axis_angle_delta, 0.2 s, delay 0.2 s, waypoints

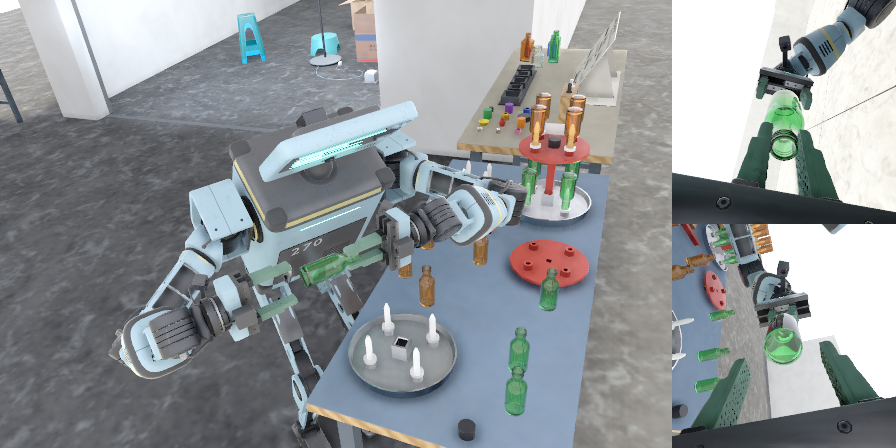R 491 -250 361, 0 100 1, 0 -1 100, 66. L 492 -113 360, 0 -100 1, 0 -1 -100, 22. Base. Camera 1263 -502 995, -76 36 -54, 49 87 -11

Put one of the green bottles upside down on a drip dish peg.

right position: 0.1 2.5 -0.1; rotation: -0.78 -0.14 -0.61 0.1
left position: 0.0 0.0 0.0; gripper: 0.0
base: 0.0 0.0 0.0
